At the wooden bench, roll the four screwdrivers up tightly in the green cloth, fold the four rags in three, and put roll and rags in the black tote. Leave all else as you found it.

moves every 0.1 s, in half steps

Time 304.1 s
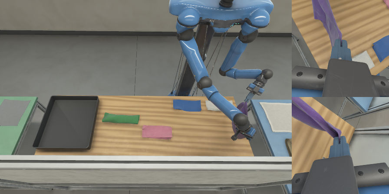C558 R673754333559578482550446432002e604717416 L690755402454567442421500562002e677763487

R498500500522530492500
R500498500522530492500
R500500502522530492500
R500500502520528492500
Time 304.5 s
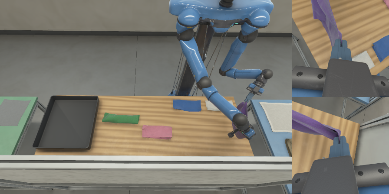C558 R673754334560578482530457415002e604717416 L690755402454567442421500562002e677763487

R498500502520528492500
R498498502522528492500
R500498502522528492500
R500498500520528492500
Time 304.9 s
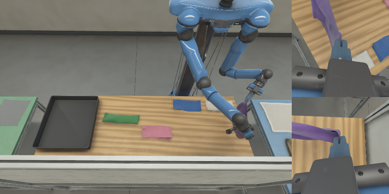C558 R673754334561577481511469406002e603719416 L690755403454567442421500562002e677763487

R500500500522526492500
R500500500522526492500
R500498500522526492500
R500498502522526492500
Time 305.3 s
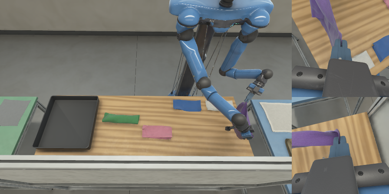C558 R673754334562576482487487402002e603719416 L690755403454567442421500562002e677763487

R500498500522526490500
R500500500524526490500
R500500502524526492500
R500500502522526492500
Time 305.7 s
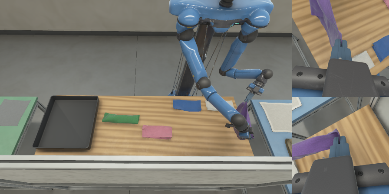C558 R673754334563575483467506406002e602719416 L690754403454567442421500562002e677763487

R500500500522526490500
R498498500522526490500
R498500500522526492500
R500500502524526492500
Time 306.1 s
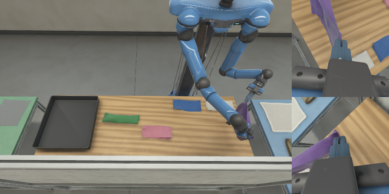C558 R673754334565574482450524417002e602720416 L690754403454567442421500562002e677763487

R500500502524526492500
R498500500524526492500
R498500500524524492500
R500498500524524492500
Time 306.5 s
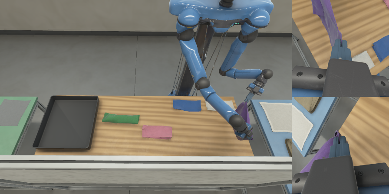C558 R673754334566573484438542434002e601720416 L690754403454567442421500562002e677763487

R500498498524526492500
R500500498524526492500
R498500500524526492500
R498498500522526492500
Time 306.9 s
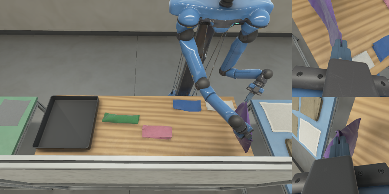C558 R673754334567572483430556456002e601719416 L690755402454567442421500562002e677763487

R500498498522524494500
R500500498524524492500
R500500498524526492500
R498500498522524494500
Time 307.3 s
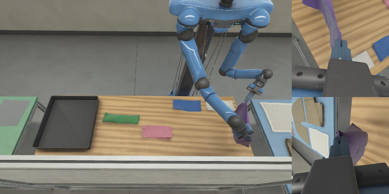C558 R673754333568571483427566481002e601719416 L690755402454567442421500562002e677763487

R500498498516518494500
R500498498510512496500
R500498500506506498500
hold
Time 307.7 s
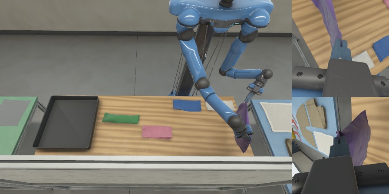C558 R673754333569571484428568492002e601719416 L690755402454567442421500562002e677763487

hold
hold
hold
hold
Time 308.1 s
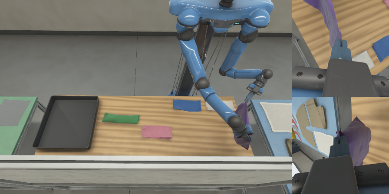C558 R673754333569571484428568492002e601719416 L690755402454567442421500562002e677763487

hold
hold
hold
hold
